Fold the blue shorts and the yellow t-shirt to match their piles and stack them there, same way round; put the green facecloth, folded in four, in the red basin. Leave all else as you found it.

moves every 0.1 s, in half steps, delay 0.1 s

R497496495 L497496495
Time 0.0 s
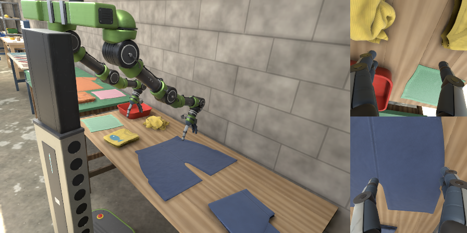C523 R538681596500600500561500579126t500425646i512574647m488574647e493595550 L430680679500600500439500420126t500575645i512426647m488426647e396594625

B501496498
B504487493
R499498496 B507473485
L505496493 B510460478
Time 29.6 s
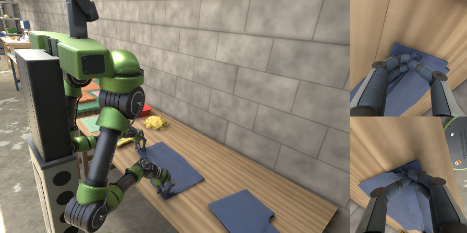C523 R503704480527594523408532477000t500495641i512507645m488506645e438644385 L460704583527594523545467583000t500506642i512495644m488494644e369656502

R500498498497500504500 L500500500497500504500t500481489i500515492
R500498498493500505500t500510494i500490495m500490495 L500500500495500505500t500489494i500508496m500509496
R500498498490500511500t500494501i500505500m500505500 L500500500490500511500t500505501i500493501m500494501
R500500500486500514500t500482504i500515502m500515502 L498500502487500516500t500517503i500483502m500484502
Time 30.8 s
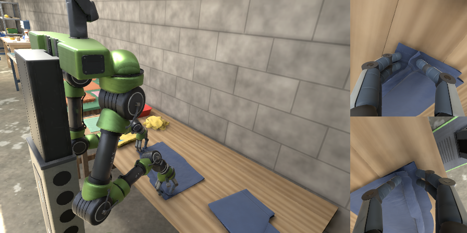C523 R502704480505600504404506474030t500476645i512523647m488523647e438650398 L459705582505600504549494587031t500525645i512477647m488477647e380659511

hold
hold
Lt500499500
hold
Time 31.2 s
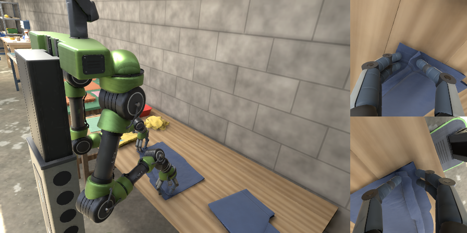C523 R502704480500600500404500474030t500476645i512523647m488523647e439652402 L459704582500600500549500587031t500525645i512477647m488477647e383659514

hold
hold
hold
R500502500
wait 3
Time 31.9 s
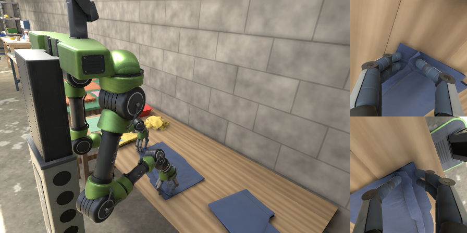C523 R503705480500600500404500474030t500476645i512523647m488523647e440652402 L459704582500600500549500587030t500524645i512477647m488477647e383659514

hold
R496500497 L496500497
R493500495 L493502495
R487500492 L487502492
R483502489 L482502487
R478502486 L478502484
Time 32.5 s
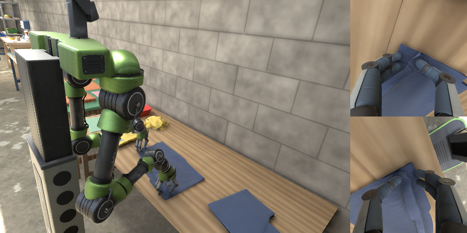C523 R502705479500600500404500474030t500476645i512523647m488523647e439652402 L458705582500600500549500587030t500524645i512477647m488477647e383659513

R474504484 L474502482
R471502481 L473502480
R469502479 L469502477
R469500479 L469500477
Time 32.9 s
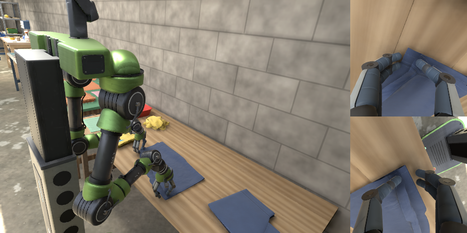C523 R498705477500600500404500474030t500476645i512523647m488523647e439650398 L455705579500600500549500587030t500524645i512477647m488477647e379659510

R469500477 L469500477
R471498479 L471498479
R473498480 L471498479
R476496484 L474496482
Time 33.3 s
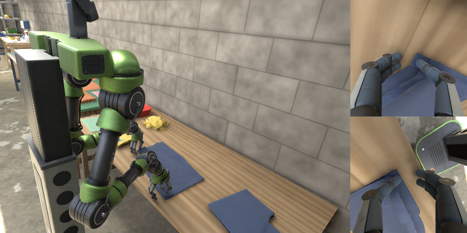C523 R493705474500600500404500474030t500476645i512523647m488523647e438648392 L450705575500600500549500587030t500524645i512477647m488477647e375658507

R480494487 L476494482
R483486489 L480486485
R485478490 L482478485
R489472492 L486472488
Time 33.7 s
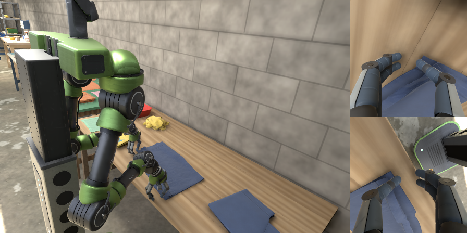C523 R490704472500600500404500474030t500476645i512523647m488523647e439646388 L447704573500600500549500587030t500524645i512477647m488477647e371657504

R491470495 L489472490
R494474497 L491474495
R496478497 L494480497
R498486500 L496486497
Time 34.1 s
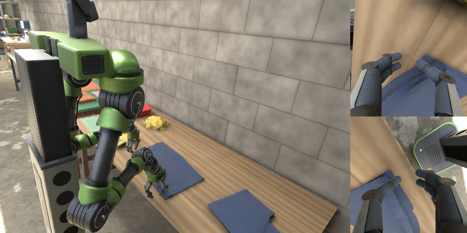C523 R489700471500600500404500474030t500476645i512523647m488523647e440645386 L445700571500600500549500587030t500524645i512477647m488477647e370656503

hold
hold
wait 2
R500496500 L498498500
R500488500e498488500 L498490500e500490500
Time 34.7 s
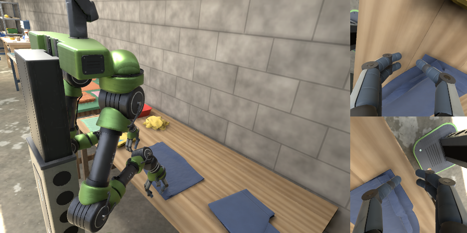C523 R489699471500600500404500474030t500476645i512523647m488523647e440645386 L445699571500600500549500587030t500524645i512477647m488477647e370656503

R500476500e498476498 L498476500e500476500
R498462500e500460498 L500462500e500460500
R498448500e500448498 L500448500e502450500
R498434500e500442498 L500434500e502444502
